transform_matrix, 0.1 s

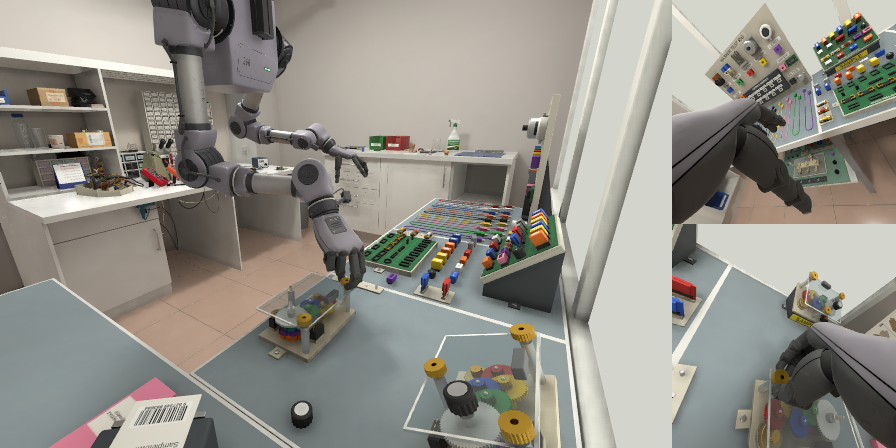R 397 -318 86, 0 1 -100, 72 -69 0, 18, tips 14 30 124, 22 63 125, 5 62 125, -12 42 56, -28 39 51. L 289 320 189, 24 0 -97, -97 0 -24, 96, tips 15 12 123, 26 -105 124, 5 -106 125, -16 -106 122, -40 -102 103. Base. Camera 504 -867 391, -22 92 -31, 97 22 -1
right matrix: 0.689 0.724 0.000 0.397 0.724 -0.689 0.007 -0.318 0.005 -0.005 -1.000 0.086; gripper: 0.018; thumb: 0.014 0.030 0.124; index: 0.022 0.063 0.125; middle: 0.005 0.062 0.125; ring: -0.012 0.042 0.056; little: -0.028 0.039 0.051
left matrix: -0.003 -0.971 0.241 0.289 -1.000 0.004 0.003 0.320 -0.004 -0.241 -0.971 0.189; gripper: 0.096; thumb: 0.015 0.012 0.123; index: 0.026 -0.105 0.124; middle: 0.005 -0.106 0.125; ring: -0.016 -0.106 0.122; little: -0.040 -0.102 0.103
base: 0.000 0.000 0.000

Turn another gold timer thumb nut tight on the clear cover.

right matrix: 0.945 0.328 0.001 0.399 0.328 -0.945 -0.002 -0.318 0.000 0.003 -1.000 0.086; gripper: 0.003; thumb: 0.017 0.049 0.117; index: 0.021 0.054 0.122; middle: 0.005 0.053 0.121; little: -0.027 0.039 0.052
left matrix: -0.004 -0.971 0.240 0.290 -1.000 0.004 0.001 0.320 -0.002 -0.240 -0.971 0.189
